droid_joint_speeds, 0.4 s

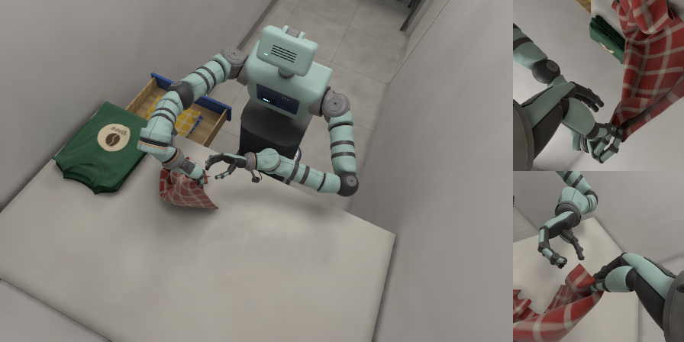R joints 113 37 -48 40 150 -121 -14, 642 -85 1067, 0 0 -100, -4 100 0, 0, tips 12 39 105, 19 43 106, 4 43 106. L joints 84 49 -59 116 7 -29 -5, 580 -59 1039, 93 -35 10, 36 93 0, 34, tips 12 -16 104, 18 -62 105, 3 -63 105. Torso joints 134. Base. Camera 937 171 1898, -44 -11 -89, -42 90 10

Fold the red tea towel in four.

[0.00, 0.00, 0.00, 0.00, 0.00, 0.00, 0.00, 1.00, 0.000, 0.000, 0.000, 0.000, 0.000, 0.000, 0.000, 0.000, 0.000, 0.09, -0.13, -0.04, -0.24, -0.02, 0.12, -0.04, 0.58, 0.000, 0.000, 0.000, 0.000, 0.000, 0.000, 0.000, 0.000, 0.000, 0.000, 0.000, 0.000, 0.000]
